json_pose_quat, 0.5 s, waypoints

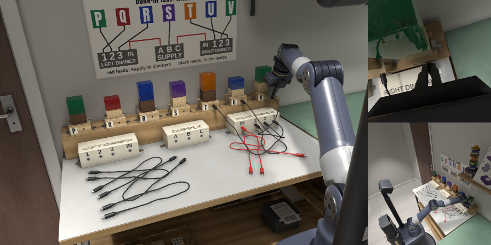R 735 -219 135, 41 -1 -91, -1 -100 0, 11. Base. Camera -345 546 621, 86 -28 -43, -33 -94 -5
{"arm": {"position": [0.735, -0.219, 0.135], "rotation": [0.003, 0.977, -0.005, 0.211], "gripper": 0.011}, "base": [0.000, 0.000, 0.000]}

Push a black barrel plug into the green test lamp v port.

{"arm": {"position": [0.740, -0.220, 0.135], "rotation": [0.004, 0.976, -0.004, 0.216], "gripper": 0.000}}
